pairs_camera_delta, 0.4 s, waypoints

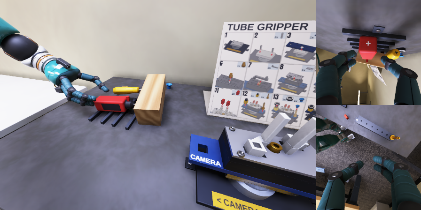R 388 68 -160, 0 83 56, 98 -12 17, 22, tips 0 -20 145, 12 19 146, -12 20 147. L -200 -37 356, 82 54 20, 17 -56 81, 58, tips 0 38 146, 12 -38 147, -12 -37 147. Base. Head 46 34. Camera 240, 0 -82 -57

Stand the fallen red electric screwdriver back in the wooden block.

R: position x=+0 y=+0 z=+0 thumb thumb_x=+0 thumb_y=+1 thumb_z=+0 index index_x=+0 index_y=+0 index_z=+0 middle middle_x=+0 middle_y=+0 middle_z=+0 | L: position x=+12 y=+26 z=+14 rotation rx=-0.1 ry=-0.2 rz=+0.3 grip=+1 thumb thumb_x=+0 thumb_y=+0 thumb_z=+0 index index_x=+0 index_y=+0 index_z=+0 middle middle_x=+0 middle_y=+0 middle_z=+0 | base forward=+0 left=+0 turn_left=+0.0
